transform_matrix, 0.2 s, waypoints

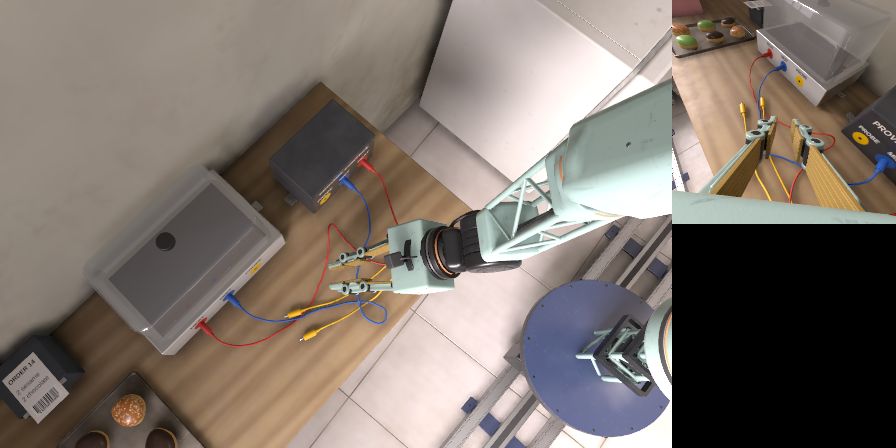R 717 459 88, 47 48 -74, 73 -69 1, 28. Camera 613 584 1085, 18 -19 -97, -73 -68 0
matrix: 0.502 0.725 0.471 0.717 0.540 -0.688 0.484 0.459 0.676 0.012 -0.737 0.088; gripper: 0.028

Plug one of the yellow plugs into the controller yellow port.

matrix: 0.311 0.907 0.285 0.686 0.669 -0.422 0.612 0.538 0.675 0.000 -0.738 0.082
